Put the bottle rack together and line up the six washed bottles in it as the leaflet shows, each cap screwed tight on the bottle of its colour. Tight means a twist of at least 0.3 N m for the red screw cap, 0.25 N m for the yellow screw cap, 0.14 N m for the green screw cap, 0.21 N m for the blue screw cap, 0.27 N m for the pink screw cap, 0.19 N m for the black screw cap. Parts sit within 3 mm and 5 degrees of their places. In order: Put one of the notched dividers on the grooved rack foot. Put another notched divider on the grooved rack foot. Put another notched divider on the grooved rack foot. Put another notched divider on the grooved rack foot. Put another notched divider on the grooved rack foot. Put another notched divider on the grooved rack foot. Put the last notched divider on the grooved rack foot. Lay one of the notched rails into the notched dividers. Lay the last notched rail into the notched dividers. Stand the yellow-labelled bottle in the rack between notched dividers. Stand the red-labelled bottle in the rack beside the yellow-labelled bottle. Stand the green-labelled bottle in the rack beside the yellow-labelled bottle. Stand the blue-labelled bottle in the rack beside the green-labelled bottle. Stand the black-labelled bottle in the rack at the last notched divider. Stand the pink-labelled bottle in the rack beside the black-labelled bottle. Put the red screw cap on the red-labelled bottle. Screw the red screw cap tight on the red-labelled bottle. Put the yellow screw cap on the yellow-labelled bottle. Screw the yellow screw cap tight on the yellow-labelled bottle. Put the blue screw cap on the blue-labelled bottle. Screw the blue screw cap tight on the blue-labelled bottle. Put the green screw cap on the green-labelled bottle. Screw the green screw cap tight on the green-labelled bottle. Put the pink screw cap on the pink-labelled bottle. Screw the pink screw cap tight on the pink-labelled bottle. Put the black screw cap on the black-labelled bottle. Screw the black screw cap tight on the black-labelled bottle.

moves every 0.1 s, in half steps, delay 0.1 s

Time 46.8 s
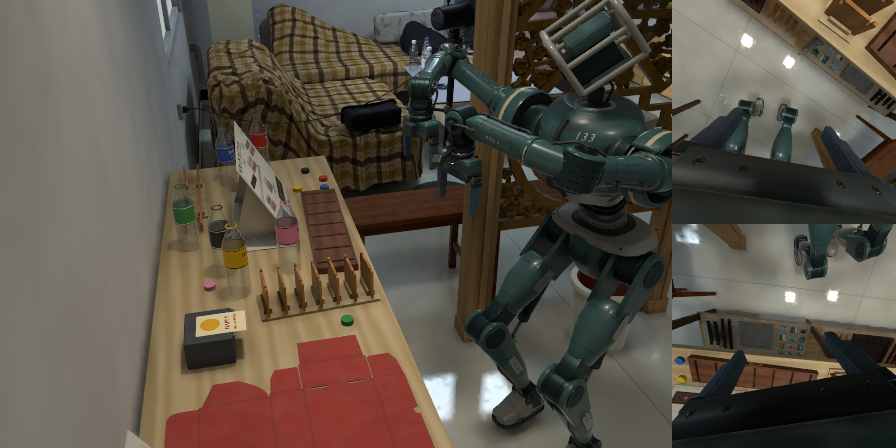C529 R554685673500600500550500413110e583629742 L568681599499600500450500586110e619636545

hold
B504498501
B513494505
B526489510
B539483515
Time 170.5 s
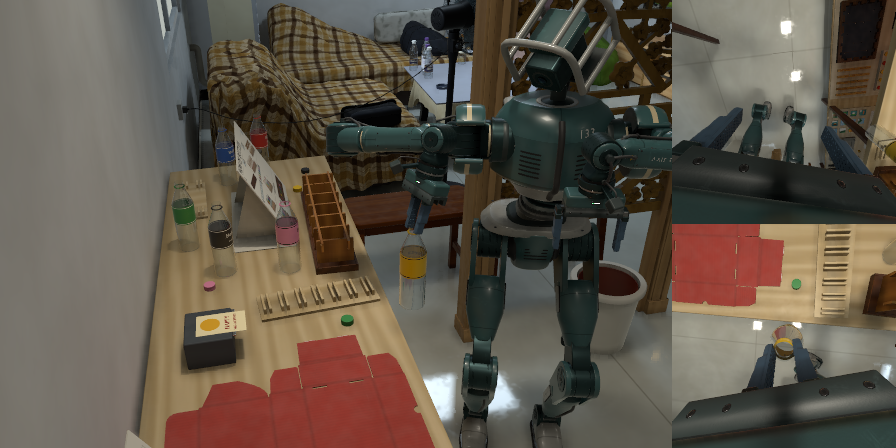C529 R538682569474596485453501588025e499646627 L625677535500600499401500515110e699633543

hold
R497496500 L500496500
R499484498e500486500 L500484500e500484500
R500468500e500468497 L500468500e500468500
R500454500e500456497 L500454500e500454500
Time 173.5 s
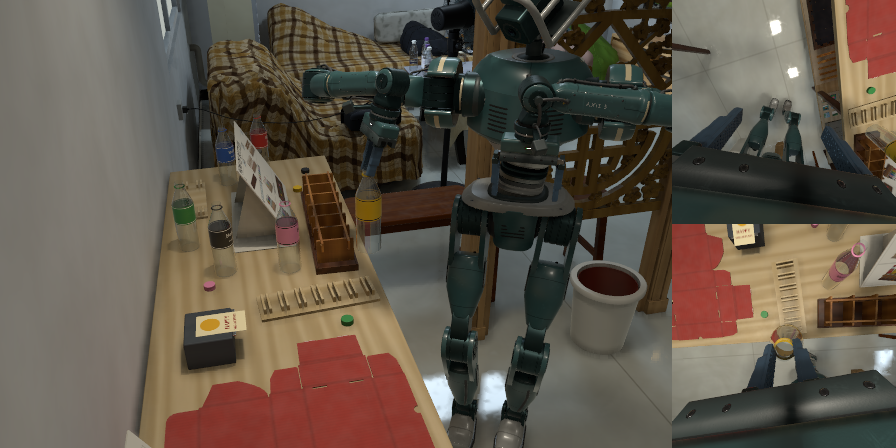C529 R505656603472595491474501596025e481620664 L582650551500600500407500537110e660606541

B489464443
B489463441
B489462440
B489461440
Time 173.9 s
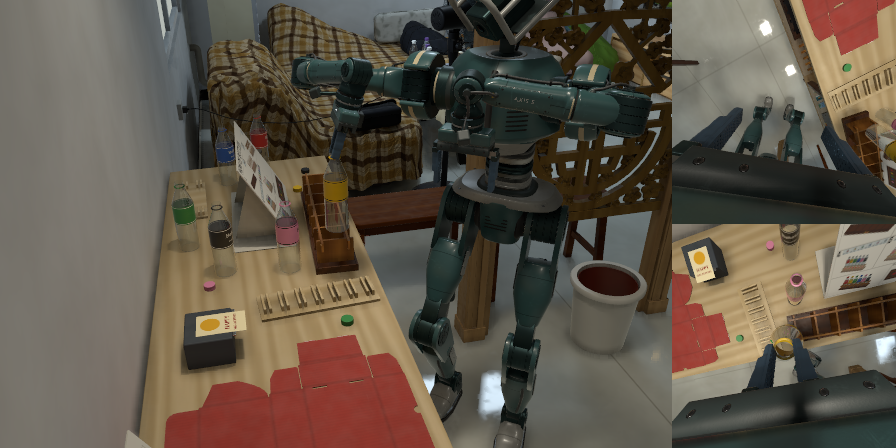C529 R486656633471595497491501600025e474620698 L553650568500600500415500552110e628606546

B489462441
B490463443
B490465445
L502500499 B491467448
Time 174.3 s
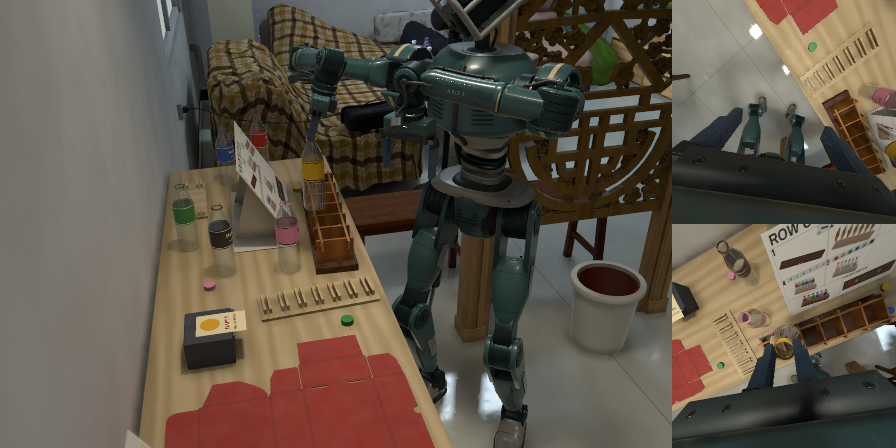C529 R473656665470596501508501600025e471620731 L528650590500600500425500566110e598606555

B491469452
B492472456
B493475461
B495479467
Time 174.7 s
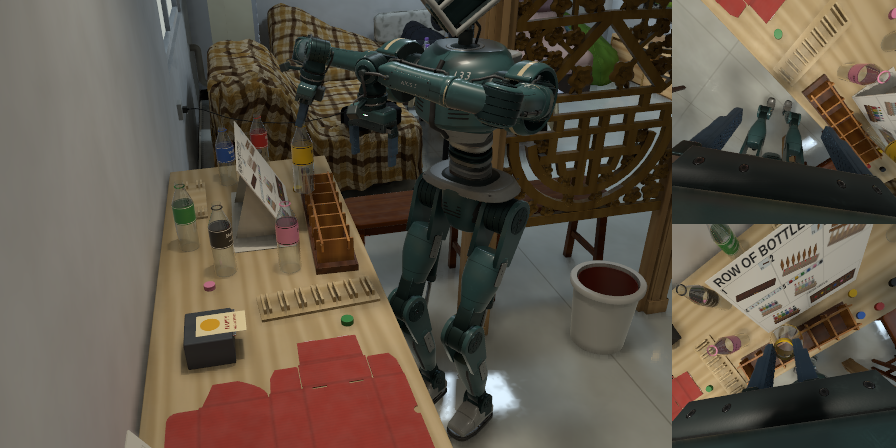C529 R467656688471596505519501598025e474620758 L514650607500600500433500574110e576606566

B496483474
B497487480
B498491487
B499496494
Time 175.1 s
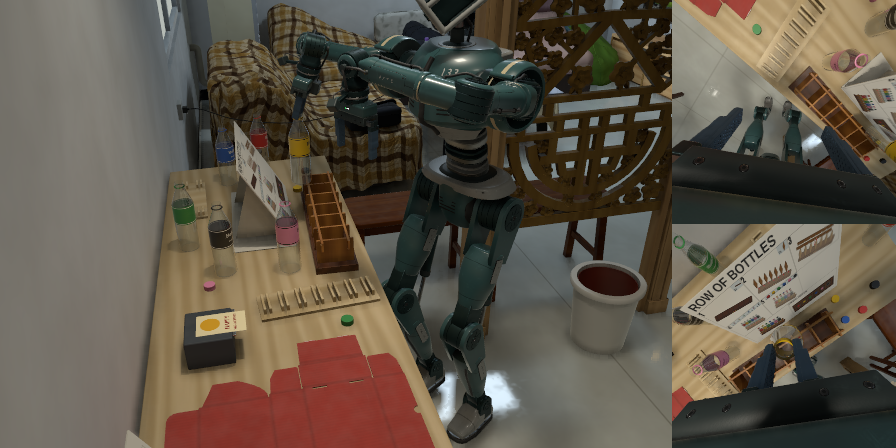C529 R465656701471596507525501597025e476620770 L506650618500600500438500578110e566606573

hold
hold
R508502485500498500500
R516504470500496500500
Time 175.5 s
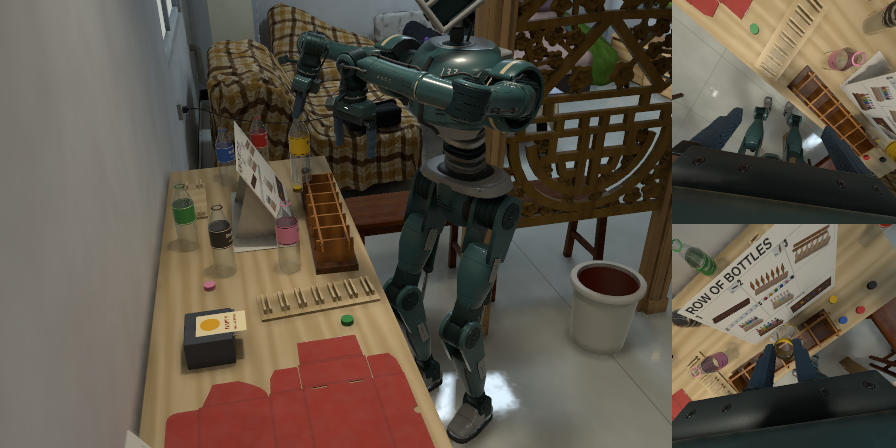C529 R466656699471595506524501597025e475620769 L506650617499600500437500578110e566606573

R529504445500488500500
R539504426500480500500
R544502414500476497500
R547500411500476497500
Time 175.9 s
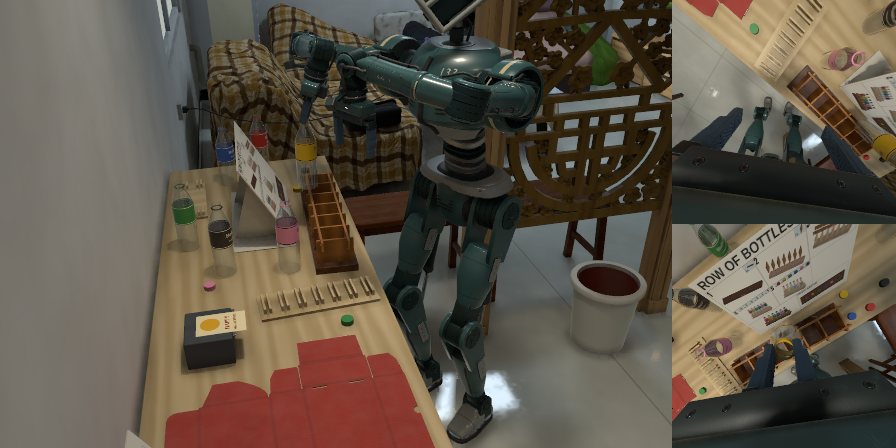C529 R474656683471596503511500599025e467617755 L506650617499600500438500578110e565606573

R549500410499474498500e473476396
R549500407498474501500e480472395
R547500408498474501500e491462399
R546502412500474500500e498466403
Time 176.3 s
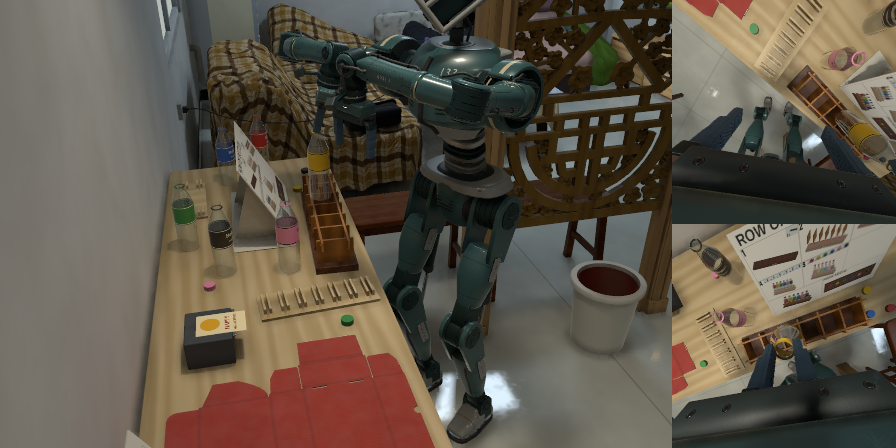C529 R484657664470596498492500600025e462611733 L506650617500600500438500578110e565606573

R539518426500478500500e500484421
R529534445499482498500
R516540470499490498500
R505534490498496501500
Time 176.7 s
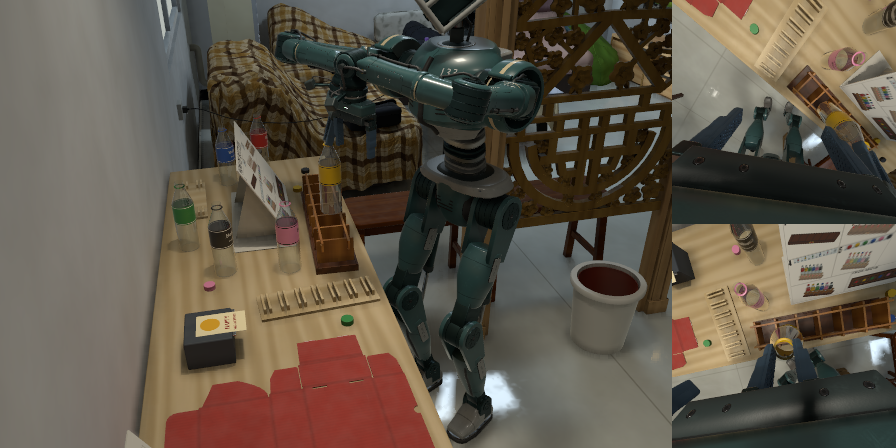C529 R489662654471596495481500598025e462610719 L506650617500600500438500578110e565607573

R502520499
hold
hold
hold
R490510501
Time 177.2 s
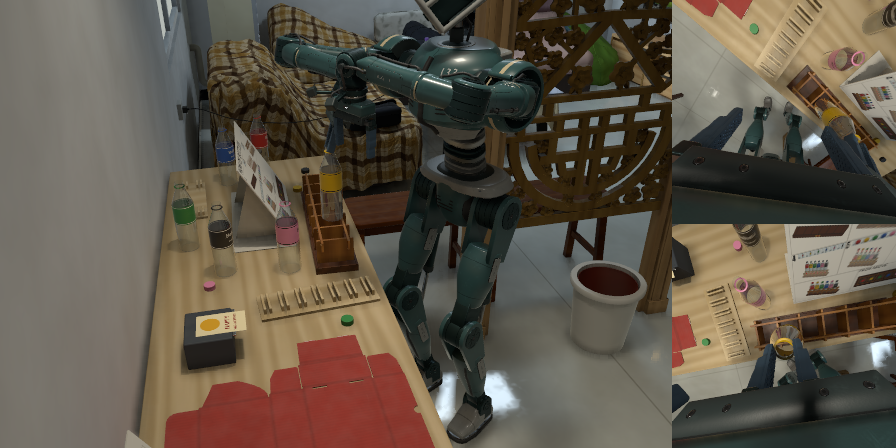C529 R489665654471595494481500598025e462612719 L506650617499600500438500578110e565607573

R483520502499500498500
R487528503
R496532501
R500544500
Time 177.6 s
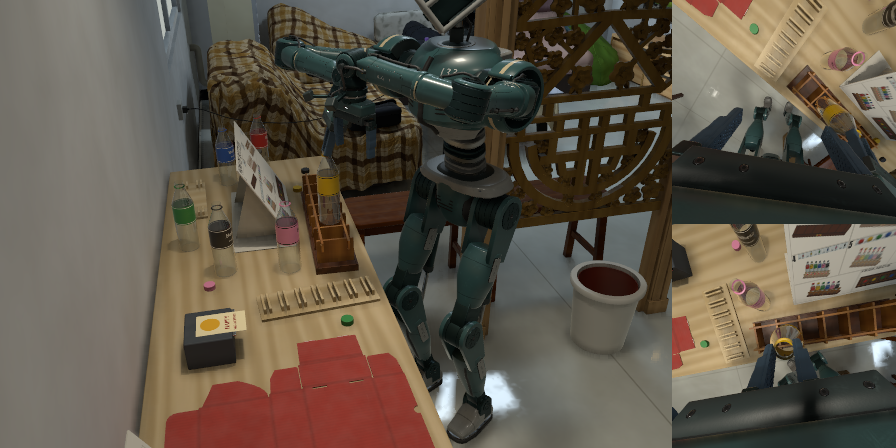C529 R487669654471595493481501598025e461615721 L506650617499600500438500578110e565606573

R500564500
R496580498
R499560498
R503542500
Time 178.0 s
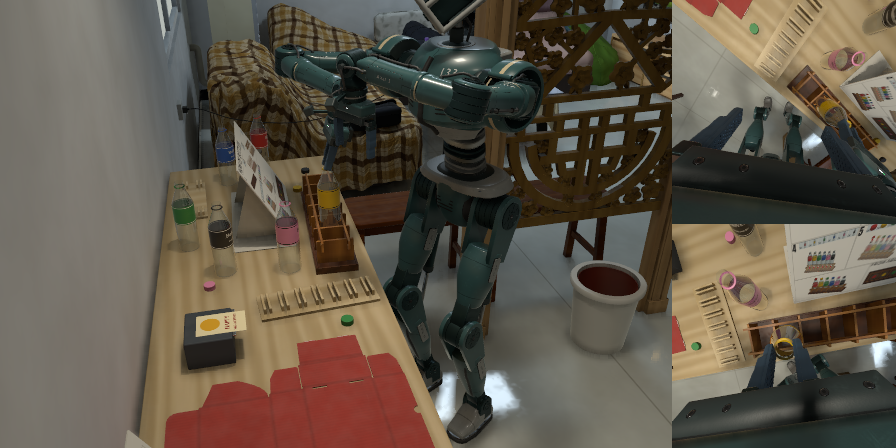C529 R487682654472596494481501598025e460622720 L506650617500600500437500578110e565607573

R503528500
R500514500
hold
hold
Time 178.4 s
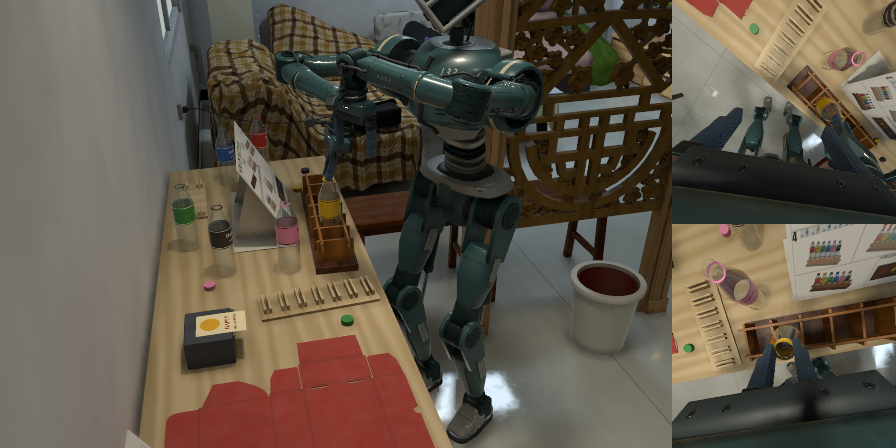C529 R487686654471596494481501598025e460624719 L506650617499600500438500578110e565606573

R500504500500500500519
hold
hold
hold
hold
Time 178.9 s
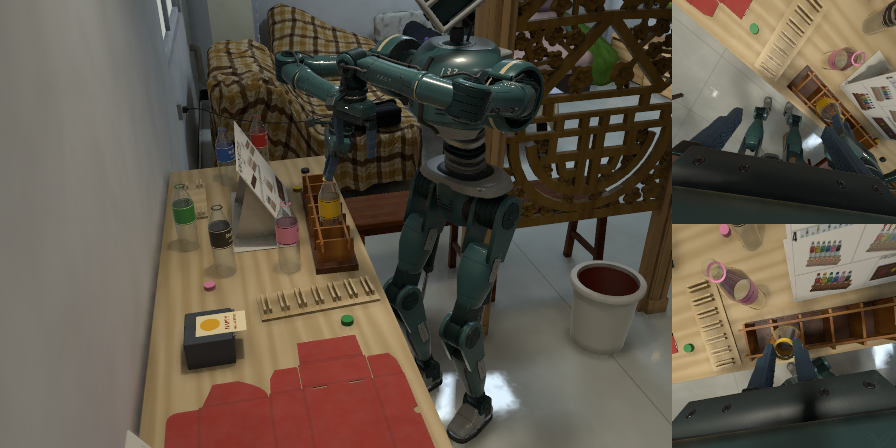C529 R487686654471596494481501598031e460624719 L506650617499600500438500578110e565607573

hold
hold
hold
R500490500
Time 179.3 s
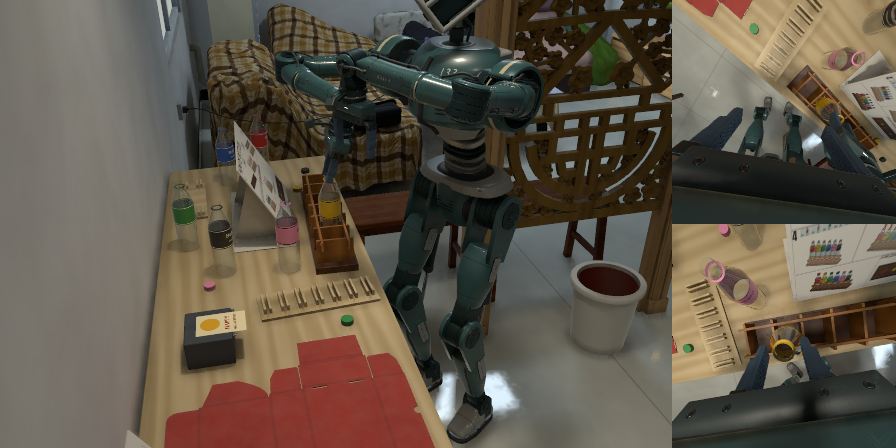C529 R487686654471596494481501598044e460624719 L506650617499600500438500578110e565607573

R500472500
R494458508500502500504e499474517
R486454523e501470534
R471460546500508497500
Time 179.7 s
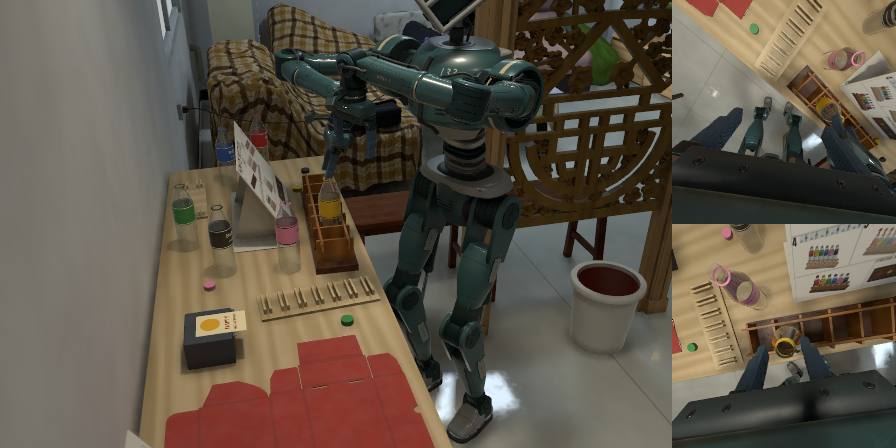C529 R486680656471596494482501598048e461619723 L506650617499600500438500578110e565607573

R457470572499516496500
R446480590499524496500
R443490595500528494500
R443496595500530494500
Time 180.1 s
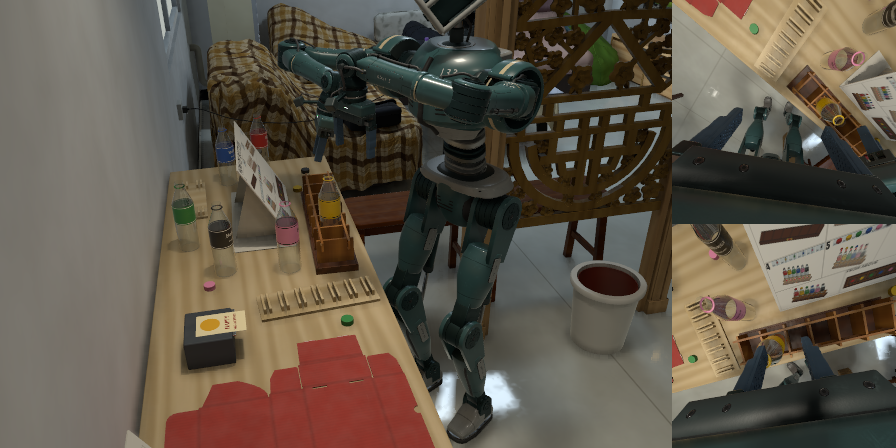C529 R477674671473596497495502600048e464620746 L506650617499600500438500578110e565607573

R444498597502532496500
R447500600500534497500
R447500600500532497500
R449500600502532496500
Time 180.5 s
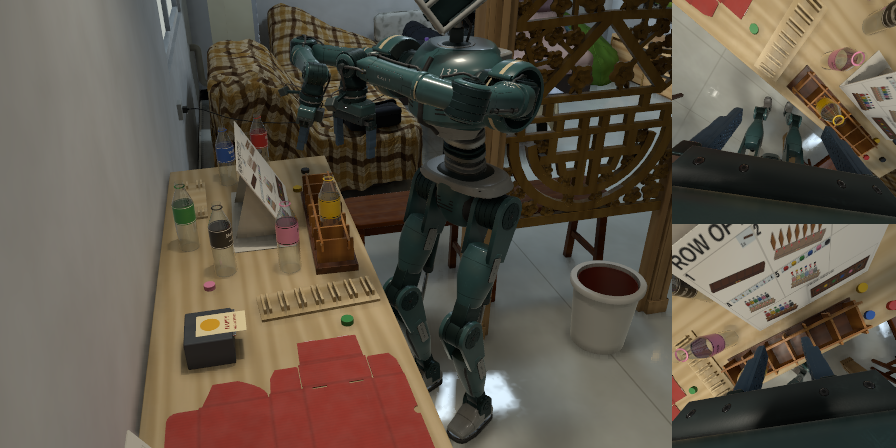C529 R466674692477597502518502598048e474623768 L506650617499600500438500578110e565607573

R452502600502532496500
R454504602502532499500
R456504602502532499500
R459504605503534497500
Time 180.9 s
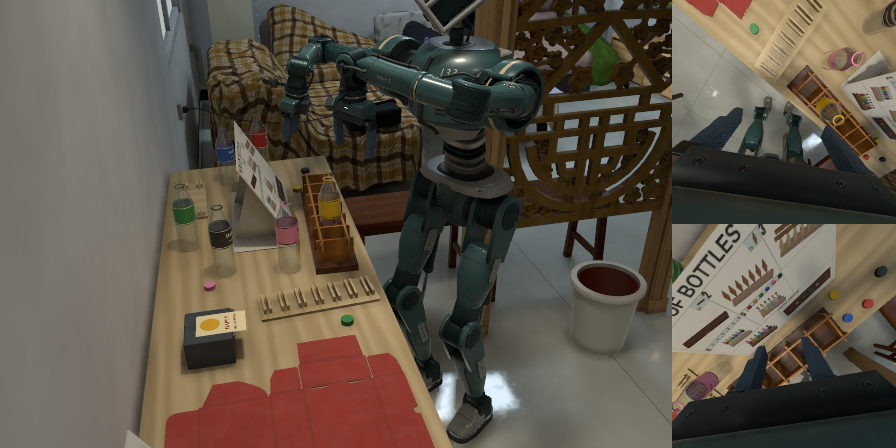C529 R455675716481598508543501590048e487626783 L506650617499600500438500578110e565607573

R462506605503534497500
R463506604503532500500e554516538 Le500498500
R463506604503532500500
R461504604503532500500
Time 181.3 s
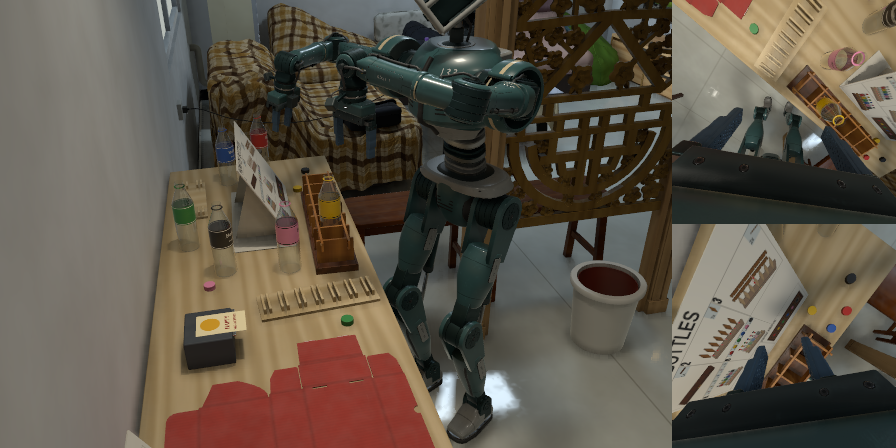C529 R447676738484598514563499577048e499629791 L506650617499600500438500578110e566606573

R462504605504532502500
R461502604504532502500
R459502602504532502500e518506508
R456502602504532502500e508508503
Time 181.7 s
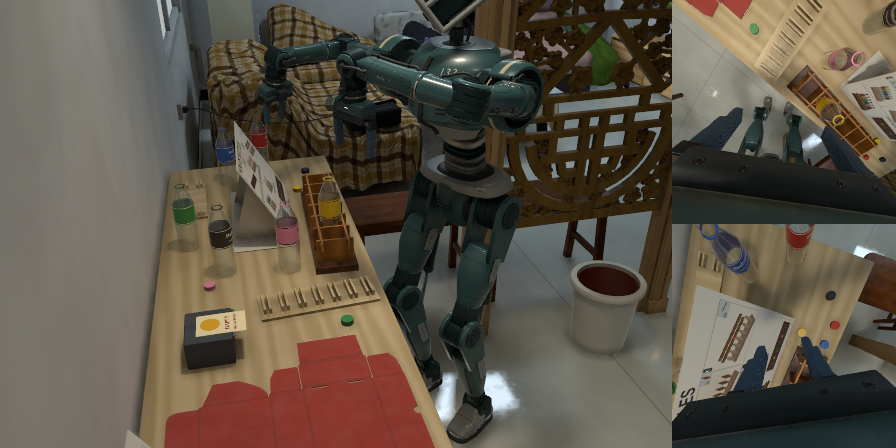C529 R438676760488597519580498560048e505630794 L506650617499600500438500578110e566606573

R455500600504532502500
R455498600505532503500
R454498599505532503500
R454500599504532505500
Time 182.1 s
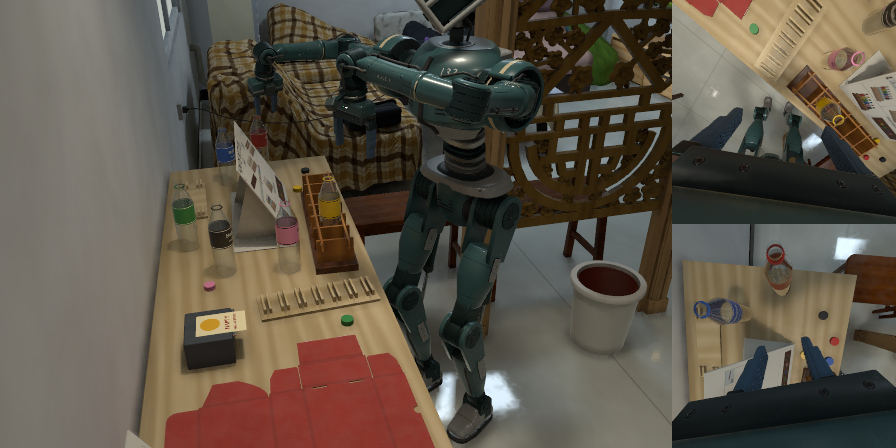C529 R430676779492597524590497543048e504629794 L506650617499600500438500578110e566606573

R454502599505530506500
R453508595505526506500
R454518588504520505500
R464526568503512503500
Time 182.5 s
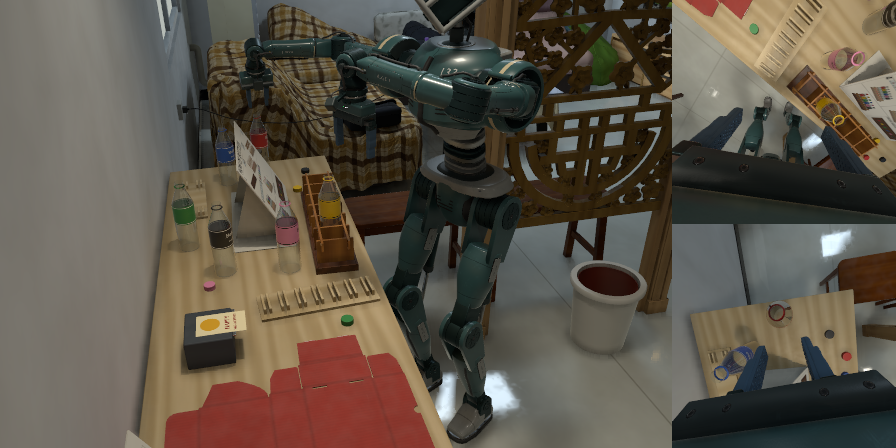C529 R420678802495596528598499521048e498628791 L506650617499600500438500578110e566606573

R478530538
R491526514501502502500
hold
R499504498
